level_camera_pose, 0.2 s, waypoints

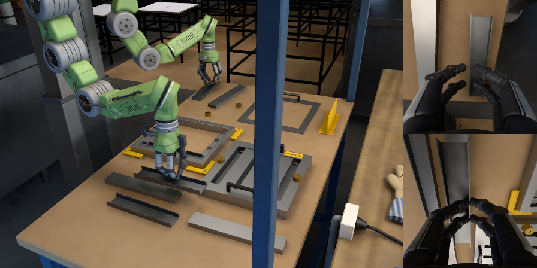R -118 635 896, 0 100 -1, 44 1 90, 0, tips 18 -5 146, 18 6 146, -18 6 145, -18 -6 145. L 7 648 1650, 0 100 0, -90 0 44, 13, tips 18 15 146, 18 -15 146, -18 -15 146, -18 14 146. Base. Camera 709, -3 49 87, 100 5 0
R471659474500600499544501590000t500500500i500500500m500500500r500500500 L502662662500600500410500544013t500500500i500500500m500500500r500500500 B500500500

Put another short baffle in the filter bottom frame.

R471659488501600499542500591000t500525484i500464474m500466476r500534476 L502662662500600501411500545013r500499500 B500501500
